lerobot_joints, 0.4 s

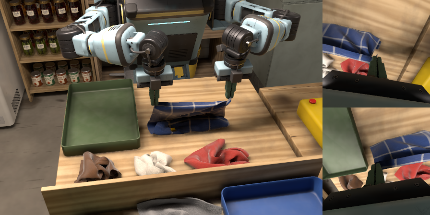R joints 128 23 -84 84 97 -101 61, 553 -109 154, -2 -1 -100, 0 100 -1, 2. L joints 127 29 -83 86 96 -102 58, 555 145 153, -2 0 -100, 0 100 0, 2. Torso joints 368. Base. Camera 1441 -201 832, -78 10 -62, 14 99 -1
{"right_j1.pos": 127.5, "right_j2.pos": 23.4, "right_j3.pos": -83.7, "right_j4.pos": 83.5, "right_j5.pos": 96.6, "right_j6.pos": -101.2, "right_j7.pos": 61.0, "right_grip.pos": 2, "left_j1.pos": 126.7, "left_j2.pos": 28.5, "left_j3.pos": -82.6, "left_j4.pos": 85.7, "left_j5.pos": 96.4, "left_j6.pos": -101.8, "left_j7.pos": 58.1, "left_grip.pos": 2, "t1.pos": 368.3, "forward.pos": 0.0, "left.pos": 0.0, "turn_left.pos": 0.0}

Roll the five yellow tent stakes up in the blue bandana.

{"right_j1.pos": 125.4, "right_j2.pos": 19.6, "right_j3.pos": -84.6, "right_j4.pos": 73.4, "right_j5.pos": 95.0, "right_j6.pos": -100.8, "right_j7.pos": 54.4, "right_grip.pos": 0, "left_j1.pos": 124.7, "left_j2.pos": 24.5, "left_j3.pos": -83.5, "left_j4.pos": 75.5, "left_j5.pos": 94.8, "left_j6.pos": -101.4, "left_j7.pos": 51.7, "left_grip.pos": 0, "t1.pos": 368.3, "forward.pos": 0.0, "left.pos": 0.0, "turn_left.pos": 0.0}
